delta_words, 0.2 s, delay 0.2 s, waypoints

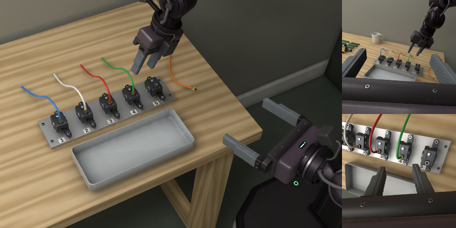R -15 937 910, -34 94 -6, 68 30 67, 45. L 184 751 597, -74 7 67, 67 2 74, 110. Camera 1084, 4 78 63, 100 -5 0

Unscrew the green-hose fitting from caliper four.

R left 16 down 14 near 6 tipnear 3 cw 12 tipright 6 L right 0 tipaway 0
